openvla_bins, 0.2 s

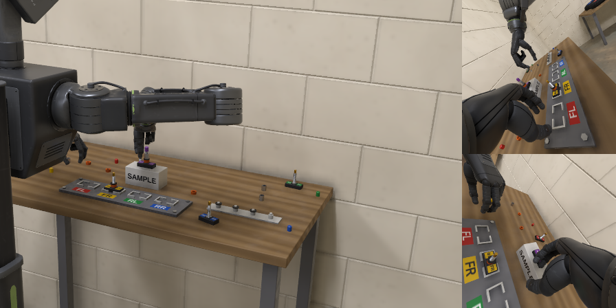R -273 -5 1778, -6 95 32, -19 -32 93, 29, tips 13 19 105, 20 60 106, 5 60 105, -8 34 55, -18 33 50. L -482 18 1820, 15 94 32, -99 16 -1, 27, tips 13 -19 104, 20 -59 106, 5 -59 105, -8 -34 56, -18 -33 50. Base. Camera 1567, 5 -95 -31

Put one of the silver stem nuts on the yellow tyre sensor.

165 125 128 126 142 132 91 128 128 128 128 128 128 128 128 128 128 128 128 128 128 128 128 128 128 128 128 128 88 128 128 128 128 128 128 128 128 128 128 128 128 128 128 128 128 128 128
